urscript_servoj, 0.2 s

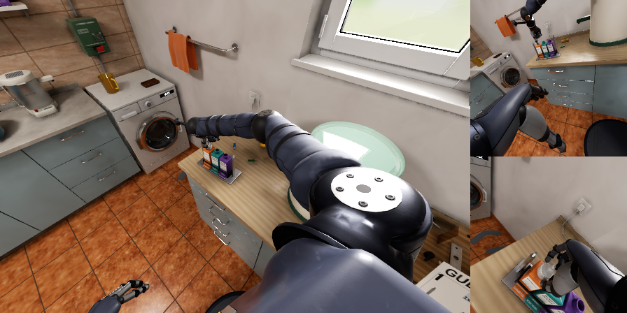R joints 69 35 -93 52 45 -66 102, 680 -419 155, 7 2 -100, 39 -92 1, 21, tips 10 22 124, 21 72 125, 7 43 71, -9 40 63, -21 40 57. L joints -21 14 0 126 53 -80 -33, 302 121 147, -18 -29 -94, -66 74 -10, 96, tips 15 12 123, 21 -106 124, 4 -106 125, -13 -107 122, -28 -104 102. Torso joints 925. Base. Head -44 47. Camera 107 -55 776, 49 -47 -73, -69 -72 0
servoj([1.2077, 0.6169, -1.6148, 0.8989, 0.7801, -1.1573, 1.7877]) # right
rq_move(199) # right
set_thumb([0.010, 0.022, 0.124]) # right
set_index([0.021, 0.072, 0.125]) # right
set_middle([0.007, 0.043, 0.071]) # right
set_ring([-0.009, 0.040, 0.063]) # right
set_little([-0.021, 0.040, 0.057]) # right
servoj([-0.3621, 0.2464, -0.0065, 2.1945, 0.9281, -1.3876, -0.5698]) # left
rq_move(0) # left
set_thumb([0.015, 0.012, 0.123]) # left
set_index([0.021, -0.106, 0.124]) # left
set_middle([0.004, -0.106, 0.125]) # left
set_ring([-0.013, -0.107, 0.122]) # left
set_little([-0.028, -0.104, 0.102]) # left
set_torso([0.925])
set_base([0.000, 0.000, 0.0000])
set_head([-0.7664, 0.8212])

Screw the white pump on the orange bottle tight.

rq_move(229) # right
set_thumb([-0.005, 0.031, 0.124]) # right
set_index([0.035, 0.064, 0.125]) # right
set_middle([0.007, 0.043, 0.070]) # right
set_ring([-0.010, 0.040, 0.063]) # right
set_base([0.000, 0.000, 0.0002])
